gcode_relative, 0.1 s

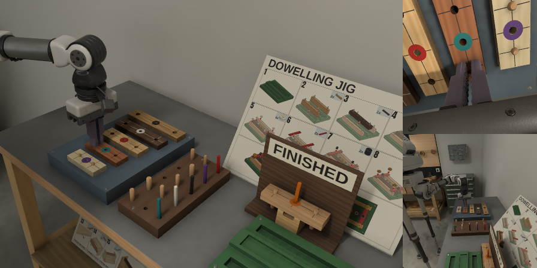R 588 -54 38, 0 0 -100, -99 12 0, 6. Base. Camera 44 -669 571, 73 43 -54, 53 -84 5

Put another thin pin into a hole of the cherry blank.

G91 G1 X0.0 Y0.0 Z0.0 A0.0 B0.0 C0.0 S21.3
